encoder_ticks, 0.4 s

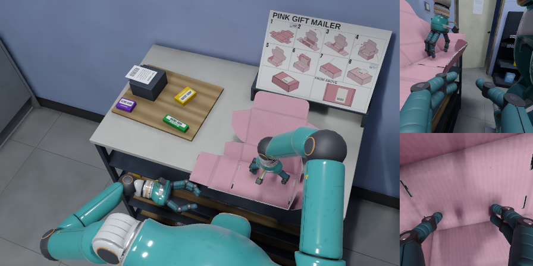R joints 126 20 -135 93 -62 32 172, 479 -25 875, 20 -1 -98, 14 99 2, 88, tips 0 -53 145, 12 53 146, -12 52 147. L joints -6 53 -9 112 130 -58 -2, 300 188 884, 18 -97 -18, -98 -19 0, 33, tips 0 26 145, 12 -24 147, -12 -25 146. Torso joints 485. Base. Camera -259 -159 2129, 53 28 -80, 37 -93 -8
3481,2273,507,3101,1343,2407,4011,88,0,-53,145,12,53,146,-12,52,147,1975,2654,1942,3318,3523,1392,2029,33,0,26,145,12,-24,147,-12,-25,146,485,0,0,2048

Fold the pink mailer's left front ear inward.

3477,2259,493,3095,1347,2389,4012,89,0,-53,145,12,52,146,-12,53,147,1981,2652,1937,3315,3519,1393,2030,34,0,26,145,12,-25,147,-12,-25,146,484,0,0,2048
